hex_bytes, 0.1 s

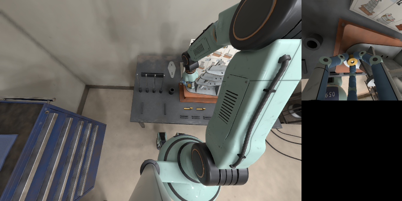R 273 624 369, 28 96 -8, 92 -29 -26, 24, tips 0 -18 146, 17 3 146, -19 14 149. Base. Camera 1500, 0 93 37, 100 0 0

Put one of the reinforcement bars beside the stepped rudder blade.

800800800800800800C678007CD80282A8248037E380A7FB800800800
